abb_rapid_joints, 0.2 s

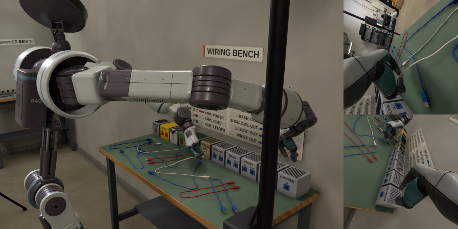R joints 108 64 -123 66 -32 48 72, 762 -583 207, 37 -10 -92, 27 96 0, 14, tips 21 34 153, 23 83 155, 8 54 93. L joints 95 20 -121 81 -24 28 49, 680 -130 69, 40 -39 -83, 65 76 -4, 2, tips 24 -42 133, 27 -73 135, 9 -56 79. Torso joints 557. Base. Camera -370 -1276 739, 58 77 -27, 80 -60 -2
T_ROB_R: MoveAbsJ [108.5,63.8,-122.7,65.5,-31.7,47.8,72.0], vmax, fine, tool0;
T_ROB_R: g_MoveTo 14.1;
T_ROB_R: Set_thumb [21.5,33.9,153.3];
T_ROB_R: Set_index [23.1,82.6,154.7];
T_ROB_R: Set_middle [8.3,54.2,92.5];
T_ROB_L: MoveAbsJ [95.2,19.8,-120.6,80.7,-23.8,28.0,48.5], vmax, fine, tool0;
T_ROB_L: g_MoveTo 2.4;
T_ROB_L: Set_thumb [24.1,-41.6,133.0];
T_ROB_L: Set_index [26.9,-73.0,135.4];
T_ROB_L: Set_middle [9.0,-55.8,78.9];
Set_torso [556.8];
Set_base [0.0,0.0,0.0];

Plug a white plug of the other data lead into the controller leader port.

T_ROB_R: MoveAbsJ [108.5,63.8,-122.7,65.6,-31.8,47.8,72.0], vmax, fine, tool0;
T_ROB_R: g_MoveTo 14.2;
T_ROB_R: Set_thumb [21.5,34.4,153.3];
T_ROB_R: Set_index [23.0,82.4,154.6];
T_ROB_R: Set_middle [8.1,54.4,92.0];
T_ROB_L: MoveAbsJ [97.5,26.7,-122.1,87.8,-22.7,20.5,52.2], vmax, fine, tool0;
T_ROB_L: g_MoveTo 0.0;
T_ROB_L: Set_thumb [24.3,-46.6,131.4];
T_ROB_L: Set_index [27.9,-68.0,132.9];
T_ROB_L: Set_middle [9.0,-55.9,78.9];
